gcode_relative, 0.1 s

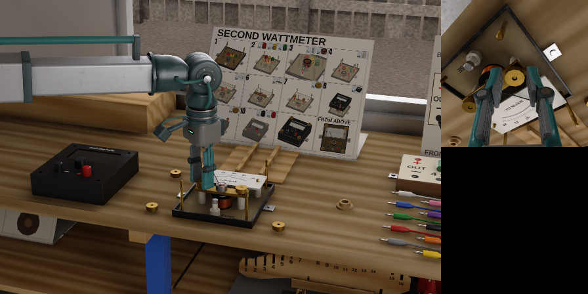R 804 430 64, 0 0 -100, -76 66 0, 30. Base. Camera 1167 -916 702, -22 90 -38, 97 24 1

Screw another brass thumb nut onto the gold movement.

G91 G1 X0.0 Y0.0 Z0.0 A0.0 B0.0 C12.8 S30.2
